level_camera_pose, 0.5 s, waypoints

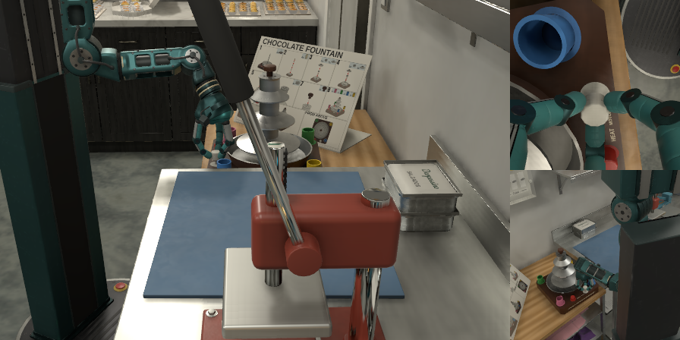R -101 594 1363, 1 100 0, -75 1 66, 20, tips 0 -18 152, 16 9 152, -16 9 152. Base. Camera 1458, 0 43 90, 100 0 0
R475649591501600500425501566020t500500500i500500500m500500500 B500500500

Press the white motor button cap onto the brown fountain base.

R475652591501600500425501566005t500508497i490493495m510493495
